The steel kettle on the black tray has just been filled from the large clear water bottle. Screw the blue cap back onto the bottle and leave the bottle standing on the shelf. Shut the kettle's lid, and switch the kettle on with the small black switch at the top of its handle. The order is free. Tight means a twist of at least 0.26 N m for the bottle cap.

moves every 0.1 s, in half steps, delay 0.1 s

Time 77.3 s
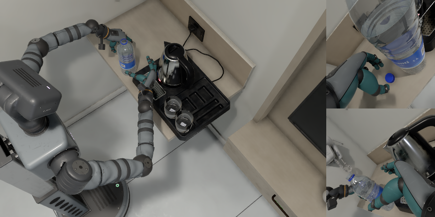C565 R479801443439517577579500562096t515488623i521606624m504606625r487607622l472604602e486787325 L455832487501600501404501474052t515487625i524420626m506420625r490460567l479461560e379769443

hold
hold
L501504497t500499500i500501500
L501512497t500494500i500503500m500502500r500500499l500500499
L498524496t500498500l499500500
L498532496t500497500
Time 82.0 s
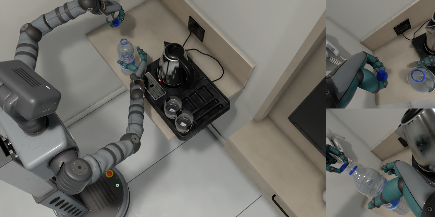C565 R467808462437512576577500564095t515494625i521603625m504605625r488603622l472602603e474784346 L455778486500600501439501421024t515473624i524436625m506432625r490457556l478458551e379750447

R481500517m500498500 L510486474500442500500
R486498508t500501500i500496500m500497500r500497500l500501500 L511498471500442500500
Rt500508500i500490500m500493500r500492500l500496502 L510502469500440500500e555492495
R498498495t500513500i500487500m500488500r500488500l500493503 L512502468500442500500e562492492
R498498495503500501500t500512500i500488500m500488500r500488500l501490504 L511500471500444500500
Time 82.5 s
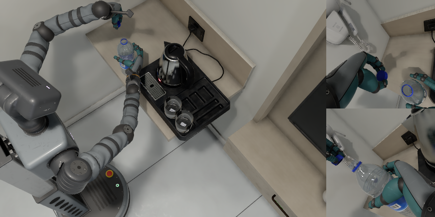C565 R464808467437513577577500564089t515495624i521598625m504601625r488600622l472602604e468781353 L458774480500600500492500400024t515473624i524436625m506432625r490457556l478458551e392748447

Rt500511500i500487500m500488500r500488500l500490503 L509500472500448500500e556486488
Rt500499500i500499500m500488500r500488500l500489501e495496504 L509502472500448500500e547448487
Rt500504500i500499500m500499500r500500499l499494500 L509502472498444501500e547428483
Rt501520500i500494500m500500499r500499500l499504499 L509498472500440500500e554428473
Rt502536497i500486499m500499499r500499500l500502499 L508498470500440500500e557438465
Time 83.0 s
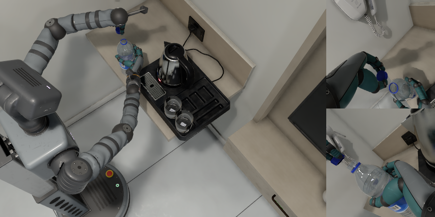C565 R464808467437512577577499564073t515499624i521587625m504585626r487585622l473584610e468781354 L461775473500600500543500410024t515473624i524436625m506432625r490457556l478458551e406739444

R499498492t502541495i500482499m500493499r500496500l501499500 L507498473500446500500e556456464
Rt502537495m500491499l500498501 L506500475500452500500e551470463
Ri499479498m500489499l500497501 L504500480500464500500e543482469
Rt501535494r501494500 L502498486500476500500e529492478
Rl500499500 L500500491500488500500t501488498i499504499e518500487
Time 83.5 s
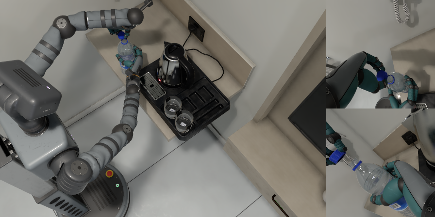C565 R463808467437512577577499564066t516506624i521587625m504588625r487588621l473588610e468781354 L463775467500600500580500440024t515473624i524436625m506432625r490457556l478458551e418727435

Rm500491499 Lt501489498i499503499m500508497
hold
hold
hold
hold
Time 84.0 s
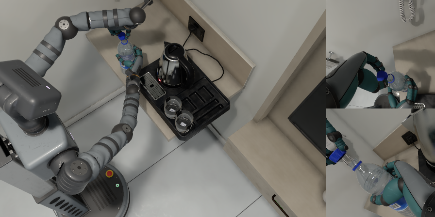C565 R463808467437512577577499564066t516506624i521586625m504587625r488587621l473587609e467781354 L464775466500600500583500445025t515474625i523436625m506433625r490457556l478458551e420726434

R499498492 L498500495
R498498490
hold
R499498492498500501500
hold
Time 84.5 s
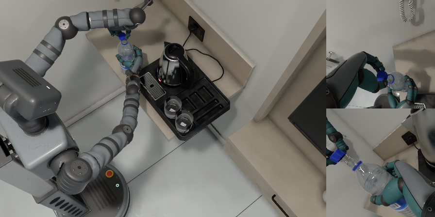C565 R463808467437512577577499564066t516506624i521586625m504587625r488587621l473587609e468781353 L464775466500600500583500445025t515474625i523436625m506433625r490457556l478458551e420726434

hold
L500504496
L500512496
L503518497e512504492
L503524497e514504492
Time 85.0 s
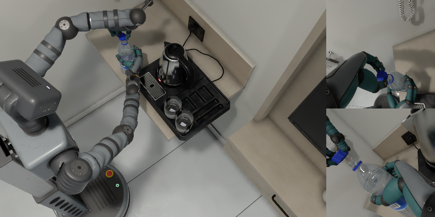C565 R463808467437512577577499564066t515506624i521586625m504587625r488587621l473588609e468781353 L464777466500600500583500445025t516474625i523436625m506433625r490457556l478458551e420727434

L503522497
L500520496
Rt500535494m501491499r500495500l500499500 L498516496
L498518496t501487497m499508497
R498500496 L498514496t501485496i500504499m499509496
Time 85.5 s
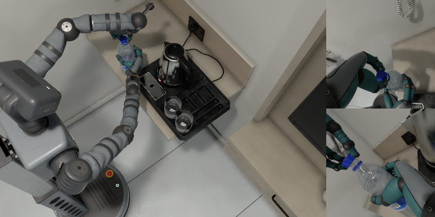C565 R463808466437512577577499564066t515506624i521586625m504587625r488587621l473588609e468781353 L465781466500600500583500445024t515474625i523436625m506433625r490457556l478458551e421728434

L498510496m500510496
Lt500487497m500509497
Lt499486496m500509497
hold
L498496495
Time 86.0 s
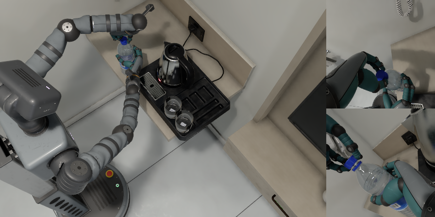C565 R463809467437512576577500564066t515506624i521586625m505587625r488587621l473587609e468781353 L465783466500600500583500445024t517473625i524436625m506433625r490457556l478458551e421729434

L498490495
Ri500482498l500498500 L498480496
L498470496
L499472494t498489497i499503499m500508497
L498480495t498490498i499502500
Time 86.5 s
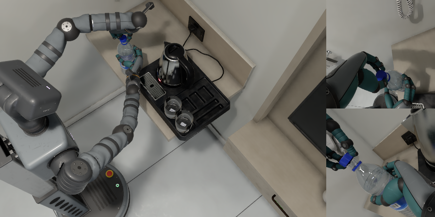C565 R463809467437512577577500564066t515506624i522586625m505587625r488587621l473587609e468781353 L465780466500600500583500445024t516473624i524436625m506433625r490457556l478458551e421727433

Rl500497501 L498488496
Li500502500
Lt500489498
hold
Rl499499500
